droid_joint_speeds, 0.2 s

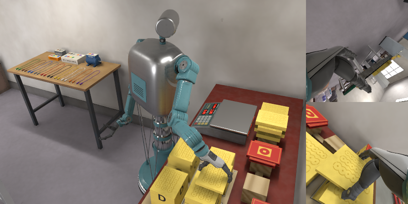R joints -38 23 124 77 54 -89 -44, -193 -708 1016, 0 -2 -100, 47 -88 2, 96, tips 16 -21 117, 21 113 120, 4 113 121. L joints -10 12 -123 27 112 -49 14, -379 236 739, -92 2 39, 39 1 92, 96, tips 15 12 123, 21 -106 124, 4 -106 125. Torso joints 400. Base. Camera -810 -1246 1933, 43 72 -54, 83 -55 -7

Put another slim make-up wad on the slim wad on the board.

[-0.34, 0.10, 0.21, -0.86, 0.19, 0.23, -0.57, 0.00, 0.000, 0.000, 0.000, 0.000, 0.000, 0.000, 0.000, 0.000, 0.000, 0.00, 0.00, 0.00, 0.00, 0.00, 0.00, 0.00, 0.00, 0.000, 0.000, 0.000, 0.000, 0.000, 0.000, 0.000, 0.000, 0.000, 0.000, 0.000, 0.000, 0.00]
